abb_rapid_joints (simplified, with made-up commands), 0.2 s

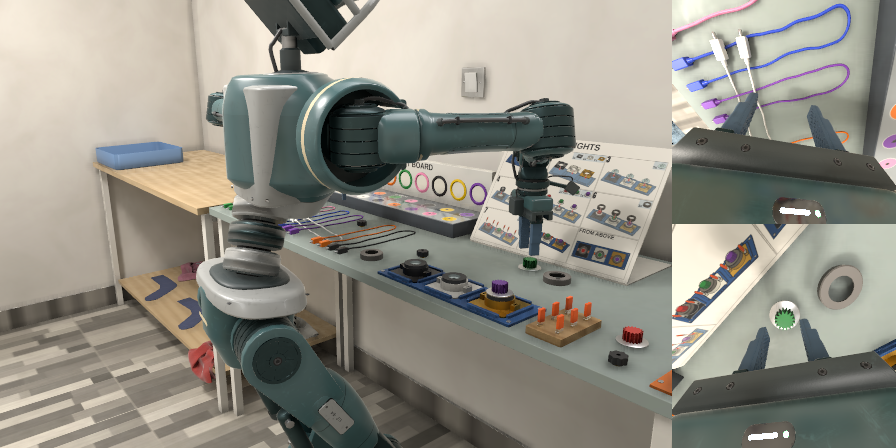R joints 90 19 -107 73 -85 74 -108, 539 -93 53, 1 0 -100, -32 -95 0, 43. L joints 81 96 -92 108 -93 80 -97, 328 498 81, -1 1 -100, 94 -33 -1, 69. Torso joints 370. Base. Camera -372 -1037 456, 41 87 -26, 90 -43 -3
T_ROB_R: MoveAbsJ [90.4,19.3,-106.7,73.4,-85.0,74.0,-107.7], v10, fine, tool0;
T_ROB_R: g_MoveTo 42.6;
T_ROB_L: MoveAbsJ [80.7,95.8,-91.7,107.9,-92.8,80.1,-96.8], v10, fine, tool0;
T_ROB_L: g_MoveTo 68.7;
Set_torso [369.7];
Set_base [0.0,0.0,0.0];

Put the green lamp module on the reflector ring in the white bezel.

T_ROB_R: MoveAbsJ [89.5,19.2,-107.0,72.4,-85.4,73.4,-108.5], v20, fine, tool0;
Set_base [-0.1,0.1,0.0];
